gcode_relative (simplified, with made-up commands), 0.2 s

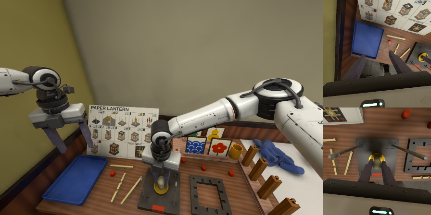R 411 -95 877, 0 0 -100, -54 -84 0, 30. L 540 200 1027, 0 0 -100, 0 -100 0, 80. Base. Camera 156 -24 1374, 83 -23 -50, -27 -96 0

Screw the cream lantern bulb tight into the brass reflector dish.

T1 G91 G1 X-0.7 Y-0.1 Z-0.3 A0.0 B0.0 C-24.9 S28.0
